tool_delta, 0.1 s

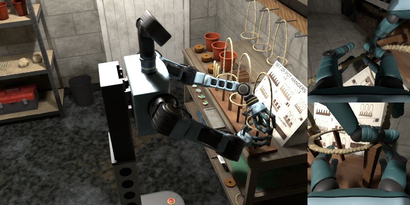R 460 1097 1200, 87 9 49, 49 0 -87, 109, tips 18 -62 131, 19 62 131, -19 62 131, -19 -62 131. L 484 1026 1153, 42 58 -69, -34 81 48, 19, tips 18 18 131, 19 -18 131, -19 -18 131, -19 18 131. Base. Camera 1931, -4 59 81, 100 7 0

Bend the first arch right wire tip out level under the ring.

R504500500500500500500i500500500m500500500r500500500 L499505503500501499501t500500500i500500500m500499500r500520503 B500500500
